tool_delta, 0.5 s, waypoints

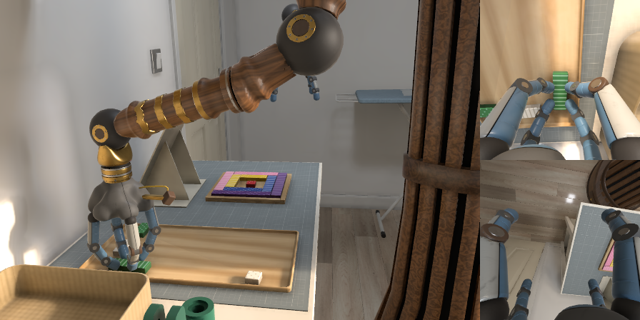R 194 242 1653, 0 100 0, -74 0 -67, 195, tips 0 -110 179, 109 0 179, 0 109 179, -109 0 179. L -261 459 833, 0 100 0, 52 0 -86, 34, tips 0 26 178, 27 -1 178, 1 -28 178, -28 1 178. Base. Camera 490, -1 29 96, 100 4 0

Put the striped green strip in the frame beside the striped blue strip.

R500500500500500500500t500500500m500500500 L534484456500500512485t500498499i497501499m499503499r503499499 B500500500
